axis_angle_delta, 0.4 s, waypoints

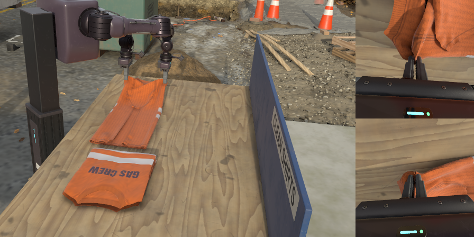R 578 -62 109, 0 0 -100, -75 -67 0, 4. L 429 104 108, 0 0 -100, -74 -67 0, 4. Base. Camera -781 -1648 867, 62 66 -43, 75 -66 5

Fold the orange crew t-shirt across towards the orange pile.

right position: -2.0 -1.7 4.9; rotation: 0.21 0.98 0.07 0.1; gripper: 0.0
left position: -1.9 -1.6 4.9; rotation: 0.22 0.97 0.02 0.2; gripper: 0.6
base: 0.0 0.0 0.0
